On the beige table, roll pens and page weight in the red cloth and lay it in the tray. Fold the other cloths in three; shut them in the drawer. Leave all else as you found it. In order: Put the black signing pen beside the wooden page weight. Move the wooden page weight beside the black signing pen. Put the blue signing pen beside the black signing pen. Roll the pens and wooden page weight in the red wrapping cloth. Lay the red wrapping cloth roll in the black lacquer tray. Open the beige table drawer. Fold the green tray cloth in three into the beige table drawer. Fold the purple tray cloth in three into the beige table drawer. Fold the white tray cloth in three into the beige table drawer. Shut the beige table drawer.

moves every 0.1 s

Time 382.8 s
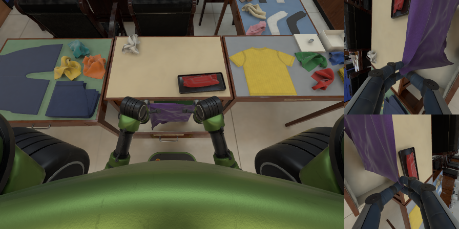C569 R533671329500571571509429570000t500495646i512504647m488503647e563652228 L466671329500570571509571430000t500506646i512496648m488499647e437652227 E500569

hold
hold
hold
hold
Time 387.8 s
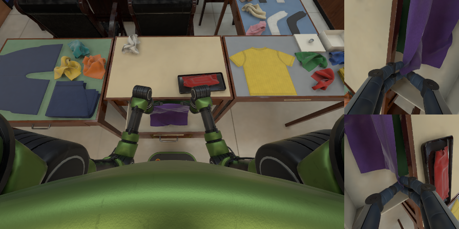C569 R533706345500588548509453588000t500495646i512504647m488503647e554655250 L466706344500588548509548413000t500506645i512496648m488499647e445655249 E500569

R500515477495500500500 L500515478494500500500
R500516478494500500500 L500517478494499500500
R501518479493500500500 L500517479493499500500
R501519480493500500500 L500518480493500500500
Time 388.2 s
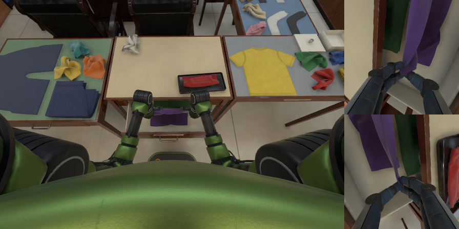C569 R533711338500591542509458590000t500495646i512504647m488503647e555655247 L466711338499591542509542410000t500506645i512496648m488499647e444655246 E500569

R500519480493500500500 L500518480493500500500
R500517481493500500500 L500518481493500500500
R500516482493500500500 L500517482494500500500
R500515483494500500500 L500516483494500500500
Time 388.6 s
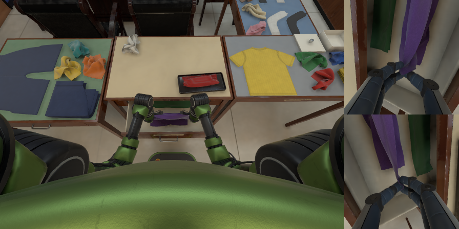C569 R533718331500594535509465593000t500495646i512504647m488503647e556655245 L466717331499594535509535407000t500506645i512496648m488499647e444655244 E500569

R500515484495500500500 L500514485495500499500
R500514485495500500500 L500514485495500499500
R500513486496500500500 L499513486495500500500
R500513486496500500500 L500513486495500500500
